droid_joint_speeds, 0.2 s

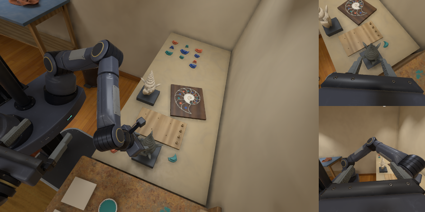R joints 45 22 45 94 49 90 74, 402 -123 440, -19 98 -7, 98 19 -2, 110. L joints -11 61 37 65 101 -97 115, 589 71 218, 23 52 -83, 88 -47 -5, 58. Torso joints 584. Base. Camera 712 -205 875, -17 58 -79, 88 45 14

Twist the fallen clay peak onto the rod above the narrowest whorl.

[0.00, 0.00, 0.00, 0.00, 0.00, 0.00, 0.00, 0.00, -0.36, 0.34, -0.34, 0.01, -0.30, -0.21, 0.71, 0.47, 0.001, 0.000, 0.000, 0.00]
